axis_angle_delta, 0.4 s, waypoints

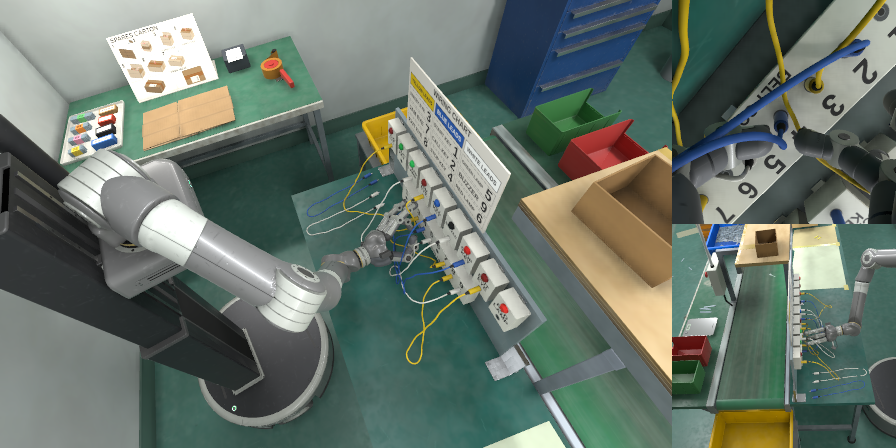R 670 -142 840, 99 -2 -11, 10 64 77, 16, tips 0 -21 158, 30 91 178, 0 18 160, -30 91 178. Base. Camera 286 -576 1781, 17 53 -83, 87 -48 -13

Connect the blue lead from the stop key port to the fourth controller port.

position: -4.6 0.9 0.7; rotation: -0.72 0.68 0.16 3.2; gripper: 1.5; thumb: 0.0 -0.1 -0.1; index: 0.0 0.0 0.0; middle: 0.0 0.1 0.0; ring: 0.0 0.0 0.0
base: 0.0 0.0 0.0
